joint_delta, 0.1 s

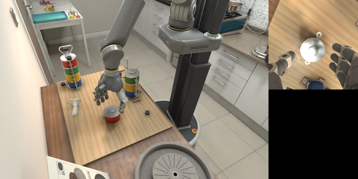R joints -45 44 -13 104 12 33 58, 528 317 110, 8 6 -100, 66 -75 1, 98, tips 0 -62 176, 30 59 179, 0 59 178, -30 60 178. Torso joints 856. Base. Camera 569 918 701, -19 -74 -64, -97 24 1

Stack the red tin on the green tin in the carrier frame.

R490530483447462590496501t500499500i500500500m500500500r500500500 B500500500
